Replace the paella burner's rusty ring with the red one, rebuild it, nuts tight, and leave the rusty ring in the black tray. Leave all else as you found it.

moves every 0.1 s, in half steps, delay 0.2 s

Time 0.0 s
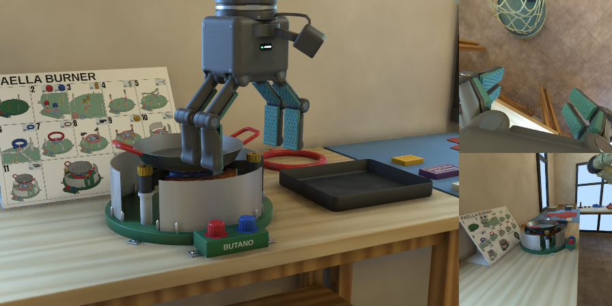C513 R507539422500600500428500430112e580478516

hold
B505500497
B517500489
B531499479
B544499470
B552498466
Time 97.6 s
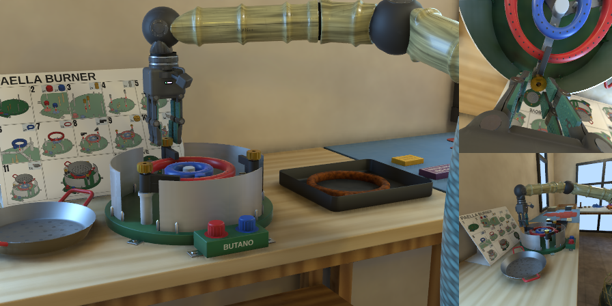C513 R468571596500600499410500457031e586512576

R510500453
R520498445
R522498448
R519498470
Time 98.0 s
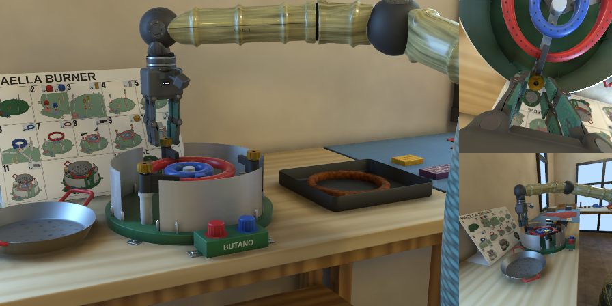C513 R468571593500600500409500458031e586511575

R516498495
R506500526
R489500544
R478500552
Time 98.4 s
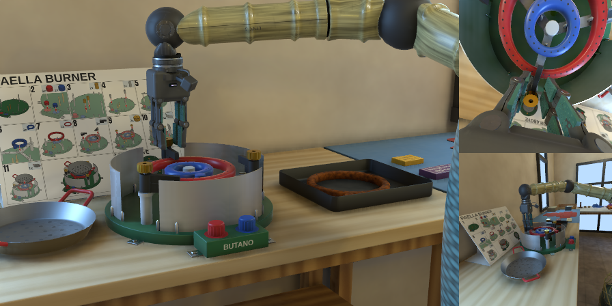C513 R472571587500600501409500458031e591509578

R479500550
R480500528
R482500504
R495500472
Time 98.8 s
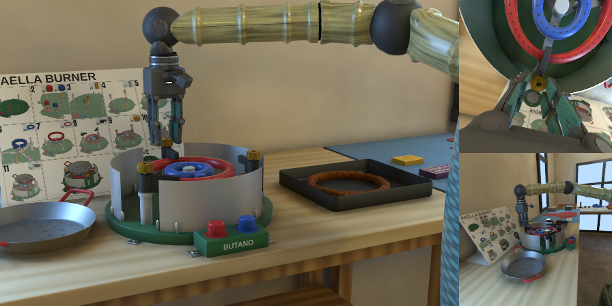C513 R468571596500600499410500457031e586512576

R510500453e522478506
R520498445
R519498446
R520500468
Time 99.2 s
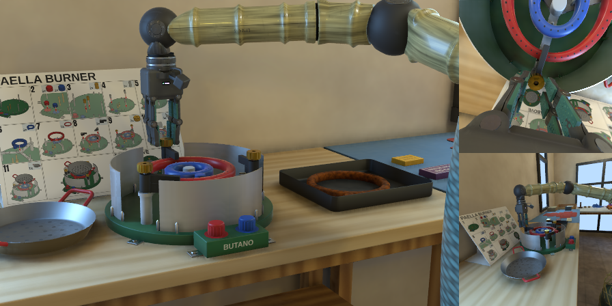C513 R468571593500600500409500458031e586510575

R517498494
R504498525
R489500544
R480502553
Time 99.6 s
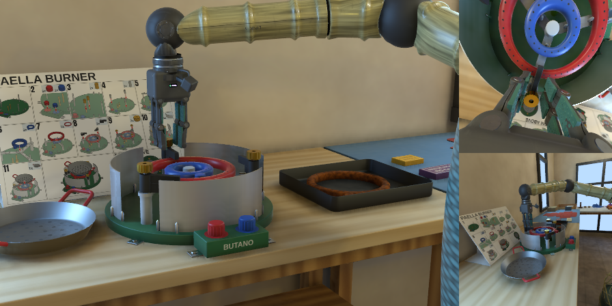C513 R472571587500600500410500457031e591508577

R481500551
R490500534
R500500516
R504500505
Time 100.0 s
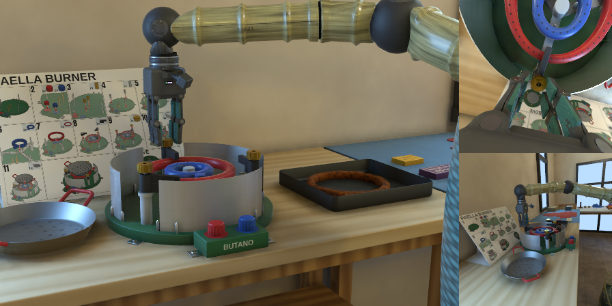C513 R468571596500600499410500457031e586511576

R503500502
R502500501
R494500499
R487500490
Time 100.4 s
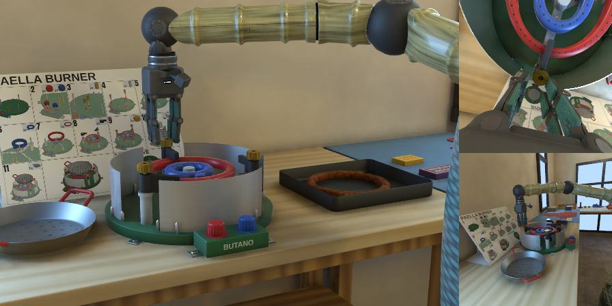C513 R468571597500600499409500458031e585511575

R495500472
R512500454
R521500446
R520498445
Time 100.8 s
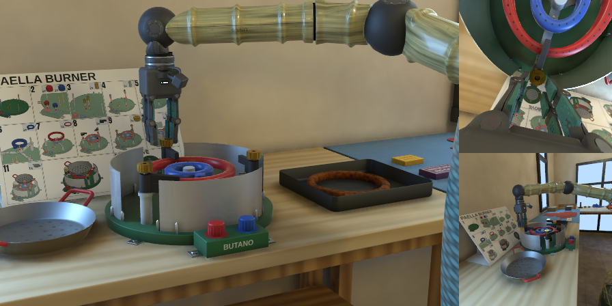C513 R467571595501600500409501458031e586510575

R519498467
R516498495
R505498524
R491500545
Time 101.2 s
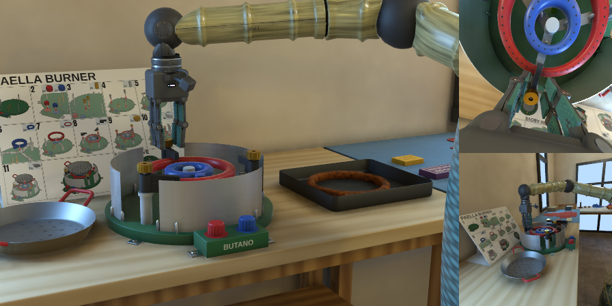C513 R471571587500600501409501458031e590508577

R480502553
R479500550
R480500528
R482500504
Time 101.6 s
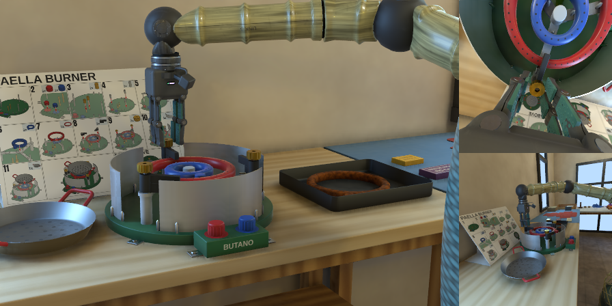C513 R469571595500600499410500457031e586511576

R494500474
R510500453
R520498445
R520498447
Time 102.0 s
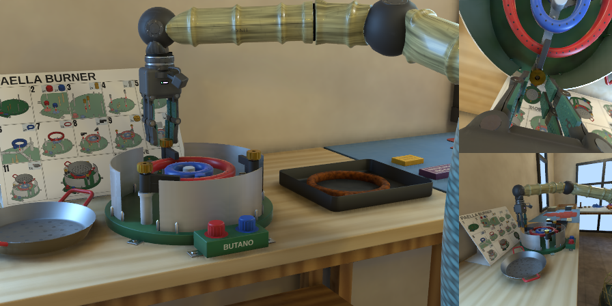C513 R467571595501600500409501458031e586510575

R520498468
R517498494
R505498524
R489500544
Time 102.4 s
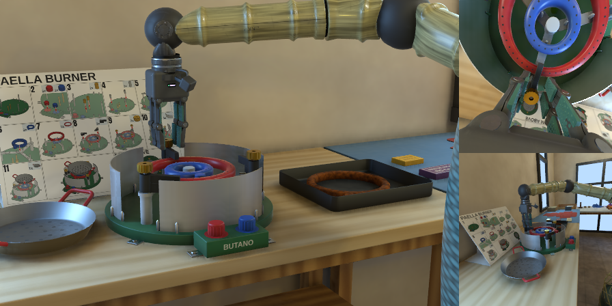C513 R472571586500600501409500458031e591508578

R480500553
R479500550
R479502529
R482502504
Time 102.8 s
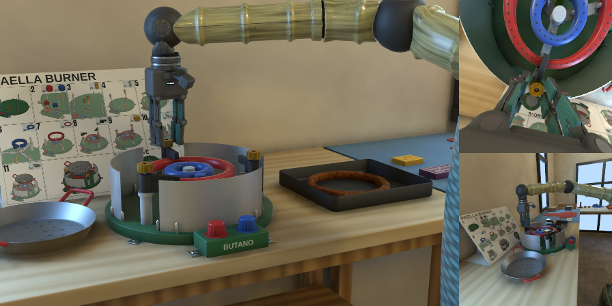C513 R469571595500600499410500457031e586511576

R493500471
R510498458
R516498468
R511498488
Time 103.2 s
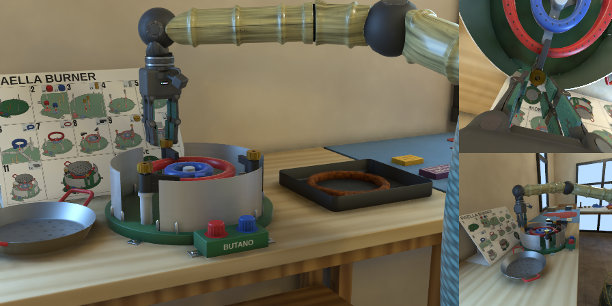C513 R467572595500600500409500458031e586511575

hold
R503502502
hold
hold
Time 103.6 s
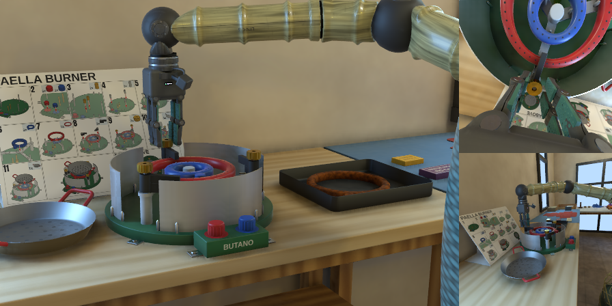C513 R469571592500600500409500457031e587510576

R500500500500500500469
hold
hold
hold
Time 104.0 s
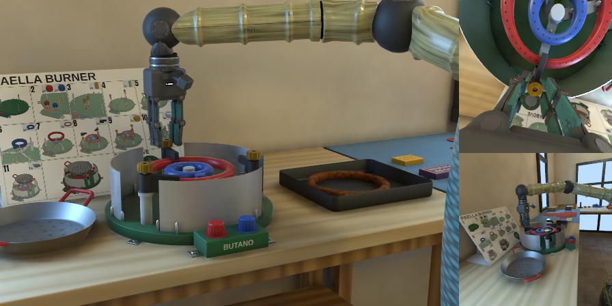C513 R469571592500600500409500458030e588510576

R498498499500504500500
R498498499500526500500
R500498500500548500500
R500498500502560501500
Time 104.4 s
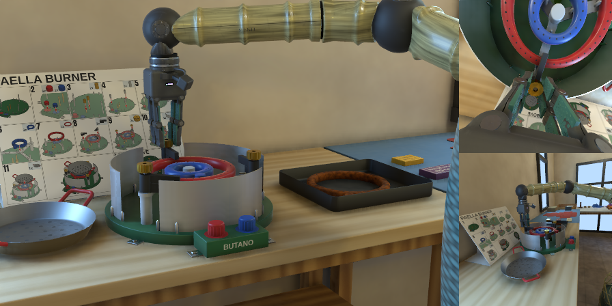C513 R469571592500600500408500460024e588510576

R501498498500558500500
R501498498500536500500
hold
hold
